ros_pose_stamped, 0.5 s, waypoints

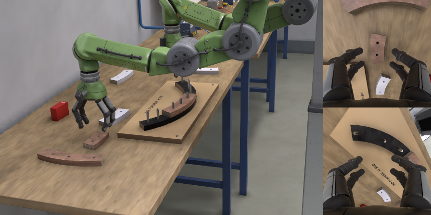R 475 -202 116, -1 1 -100, -81 59 1, 66, tips 18 -41 147, 18 41 146, -18 41 146, -18 -41 147. L 581 239 68, 0 0 -100, 100 1 0, 66, tips 19 41 146, 18 -41 147, -18 -41 146, -18 41 146. Base. Camera -196 1526 710, 36 -85 -37, -93 -37 -5
right_pose: {position: {x: 0.4750, y: -0.2025, z: 0.1165}, orientation: {x: 0.454, y: -0.891, z: -0.004, w: 0.003}}
right_gripper: {position: 0.0663}
right_thumb: {thumb_x: 0.0179, thumb_y: -0.0413, thumb_z: 0.1467}
right_index: {index_x: 0.0184, index_y: 0.0410, index_z: 0.1461}
right_middle: {middle_x: -0.0184, middle_y: 0.0411, middle_z: 0.1463}
right_ring: {ring_x: -0.0184, ring_y: -0.0412, ring_z: 0.1469}
left_pose: {position: {x: 0.5806, y: 0.2392, z: 0.0678}, orientation: {x: 0.704, y: 0.710, z: -0.001, w: 0.000}}
left_gripper: {position: 0.0655}
left_thumb: {thumb_x: 0.0186, thumb_y: 0.0408, thumb_z: 0.1461}
left_index: {index_x: 0.0184, index_y: -0.0407, index_z: 0.1466}
left_middle: {middle_x: -0.0184, middle_y: -0.0406, middle_z: 0.1464}
left_ring: {ring_x: -0.0184, ring_y: 0.0406, ring_z: 0.1460}
base: {forward: 0.0000, left: 0.0000, turn_left: 0.000}

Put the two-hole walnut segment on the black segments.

right_pose: {position: {x: 0.4956, y: -0.3998, z: 0.1164}, orientation: {x: 0.158, y: -0.987, z: 0.001, w: 0.003}}
right_gripper: {position: 0.0666}
right_thumb: {thumb_x: 0.0179, thumb_y: -0.0412, thumb_z: 0.1467}
right_index: {index_x: 0.0184, index_y: 0.0421, index_z: 0.1461}
right_middle: {middle_x: -0.0184, middle_y: 0.0413, middle_z: 0.1463}
right_ring: {ring_x: -0.0184, ring_y: -0.0411, ring_z: 0.1470}
left_pose: {position: {x: 0.5803, y: 0.2390, z: 0.0681}, orientation: {x: 0.704, y: 0.710, z: -0.001, w: 0.000}}
left_gripper: {position: 0.0650}
left_thumb: {thumb_x: 0.0185, thumb_y: 0.0401, thumb_z: 0.1461}
left_index: {index_x: 0.0184, index_y: -0.0406, index_z: 0.1467}
left_middle: {middle_x: -0.0184, middle_y: -0.0409, middle_z: 0.1464}
left_ring: {ring_x: -0.0184, ring_y: 0.0404, ring_z: 0.1460}
